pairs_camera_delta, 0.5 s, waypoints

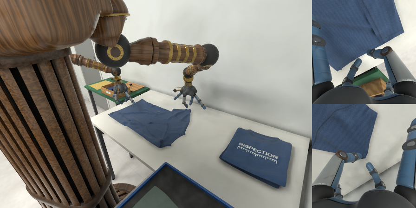R 275 6 1306, 11 87 49, 69 -42 59, 27, tips 0 -24 179, 145 0 158, 0 23 178, -146 0 158. L -294 -24 1400, 11 86 50, -62 45 -64, 28, tips 0 24 179, 145 0 158, 0 -24 179, -144 0 159. Base. Camera 694, -8 -88 -47

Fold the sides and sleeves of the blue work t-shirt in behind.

R: position x=+7 y=+28 z=+16 rotation rx=-0.7 ry=-0.2 rz=+0.5 grip=+1 thumb thumb_x=+0 thumb_y=+0 thumb_z=+0 index index_x=+1 index_y=+0 index_z=-1 middle middle_x=+0 middle_y=+0 middle_z=+0 ring ring_x=+0 ring_y=+0 ring_z=+0 | L: position x=+129 y=-50 z=+85 rotation rx=-0.2 ry=+3.9 rz=+2.5 thumb thumb_x=+0 thumb_y=+1 thumb_z=+0 index index_x=+2 index_y=+0 index_z=-1 middle middle_x=+0 middle_y=+0 middle_z=+0 ring ring_x=-2 ring_y=+0 ring_z=-2 | base forward=+0 left=+0 turn_left=+0.0
